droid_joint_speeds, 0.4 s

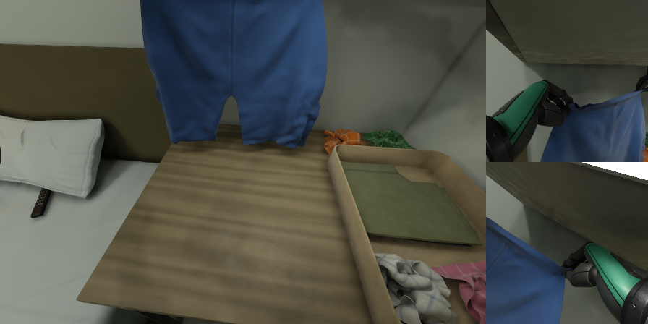R joints 106 48 -67 87 66 -39 30, 691 -158 1280, 64 34 -69, 67 20 72, 0, tips 13 49 122, 22 54 126, 3 59 128, -12 47 121, -27 50 109. L joints 89 32 -25 56 94 -61 -1, 706 206 1278, 27 -79 -55, -81 13 -58, 0, tips 13 -51 120, 26 -55 125, 3 -58 126, -13 -51 122, -27 -53 110. Torso joints 223. Base. Head 0 35. Camera 153 0 1277, 72 0 -69, 0 -100 0

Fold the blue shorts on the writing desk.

[0.00, -0.04, 0.00, -0.08, 0.02, 0.02, -0.05, 1.00, -0.004, -0.020, 0.011, 0.000, 0.013, 0.005, 0.000, 0.005, 0.002, 0.000, 0.000, 0.000, 0.000, 0.000, 0.000, 0.05, -0.05, 0.00, -0.13, 0.00, -0.01, -0.08, 1.00, 0.000, 0.000, 0.000, 0.000, 0.000, 0.000, 0.000, 0.000, 0.000, 0.000, 0.000, 0.000, 0.000, 0.000, 0.000, 0.000, 0.000, 0.000, 0.000, 0.00, 0.00]
